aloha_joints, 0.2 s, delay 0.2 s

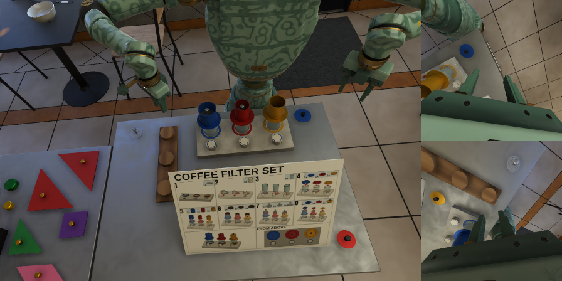R joints 80 74 -74 124 124 -113 -51, 374 -337 169, -1 1 -100, -68 -73 0, 29. L joints 89 65 -77 130 133 -120 73, 360 265 203, -1 0 -100, 54 84 -1, 54. Torso joints 369. Base. Camera 912 -77 838, -51 -11 -85, -6 99 -9
[1.551, 1.130, -1.352, 2.264, 2.324, -2.088, 1.271, 0.49, 1.388, 1.300, -1.295, 2.162, 2.169, -1.975, -0.894, 0.27, 0.369, 0.000, 0.000, 0.000]

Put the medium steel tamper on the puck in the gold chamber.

[1.551, 1.129, -1.353, 2.263, 2.324, -2.089, 1.272, 0.49, 1.232, 1.469, -1.276, 1.990, 2.023, -1.764, -1.328, 0.27, 0.369, 0.000, 0.000, 0.000]
